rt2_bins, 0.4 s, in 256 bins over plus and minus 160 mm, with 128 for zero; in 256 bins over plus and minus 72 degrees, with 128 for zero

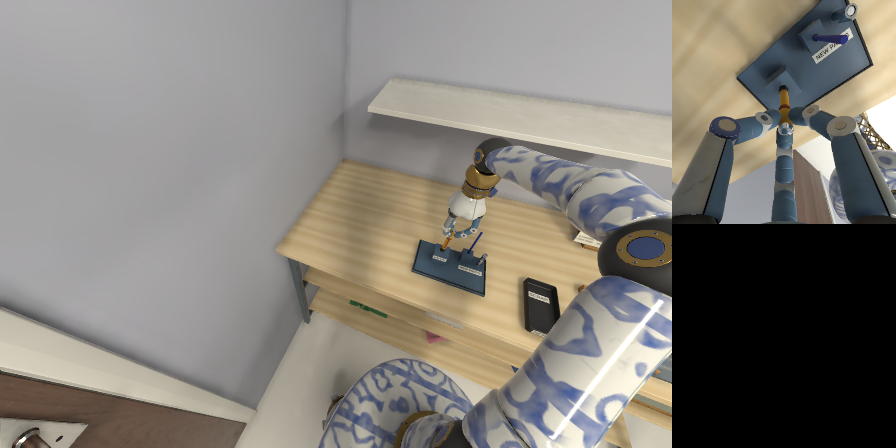R 567 64 151, -1 0 -100, -92 -39 1, 9, tips 0 -12 146, 13 6 146, -9 6 146. Base. Camera 11 184 694, 61 28 -74, 41 -91 0

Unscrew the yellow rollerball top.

0 129 128 130 128 127 136 255 128 126 129 130 130 129 125 130 130 128 128 128
